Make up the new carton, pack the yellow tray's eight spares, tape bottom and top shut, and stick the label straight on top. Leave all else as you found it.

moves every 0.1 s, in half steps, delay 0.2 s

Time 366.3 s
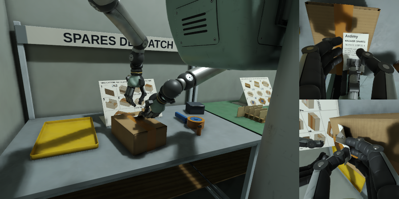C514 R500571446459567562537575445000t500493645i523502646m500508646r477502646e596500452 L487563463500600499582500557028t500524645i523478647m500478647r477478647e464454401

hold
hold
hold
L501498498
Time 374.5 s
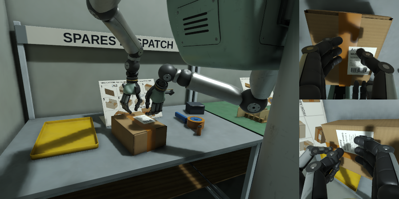C514 R500566453470585544548553430022t500480645i523518647m500519647r477519646e601539408 L472571461500600501583500556029t500524645i523478647m500478646r477478647e454459397

R454520569 L484520494
R467524554 L500522497
R480524533e475492513 L501520498
R492526512e490496505 L503520497
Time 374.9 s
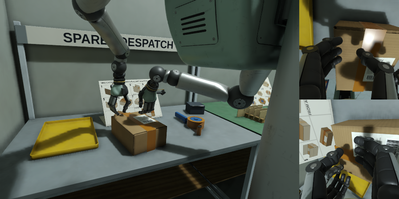C514 R490571466471585544548553430022t500479645i523518647m500519647r477519646e591535414 L462574459501600500583499556029t500524645i523478647m500477646r477478647e451462395

R498522499e500498506 L501516496
hold
hold
R501502498
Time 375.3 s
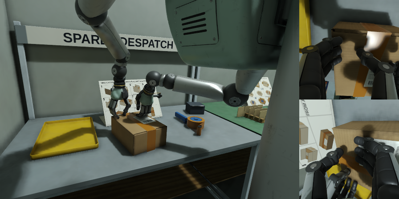C514 R488575469470584544547553430022t500479645i523518647m500518647r477519646e590535415 L463578459500600500583499556029t500524645i523478647m500477646r477478647e452464395

Ri500501500
Lt500499499
R503504497
R508504488 Lr500499500
R518504473i500502501m500502501r500501501
R527504463i500503501r500502501 Li500499500m500500501
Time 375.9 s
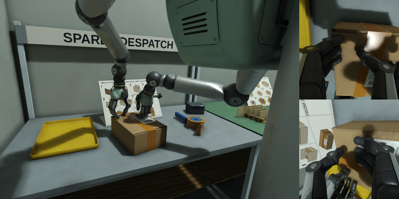C514 R488576469470584545547554430021t500479645i523518646m500518646r477518646e591535415 L463578459500600500583500556028t500523645i523478647m500478646r477479646e452464395

R528504458m500503501 Lt500500501
R528504458i500504501m500504501r500503501
R529504457
R528504458i500505501m500505501r500504501
